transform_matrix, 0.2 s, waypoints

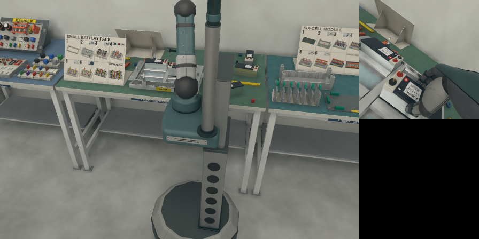R 185 -534 971, 15 0 -99, -1 -100 0, 49, tips 15 13 125, 21 77 126, 4 77 126. Base. Camera -136 1198 1947, 15 -77 -63, -98 -18 -1
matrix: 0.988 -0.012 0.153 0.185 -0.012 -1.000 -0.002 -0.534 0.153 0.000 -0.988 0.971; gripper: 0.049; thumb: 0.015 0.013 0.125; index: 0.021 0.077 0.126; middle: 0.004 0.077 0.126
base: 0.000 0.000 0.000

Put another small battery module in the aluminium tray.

matrix: 0.990 -0.011 0.144 0.185 -0.012 -1.000 0.001 -0.534 0.143 -0.003 -0.990 0.965; gripper: 0.033; thumb: 0.017 0.033 0.122; index: 0.021 0.064 0.123; middle: 0.004 0.070 0.124
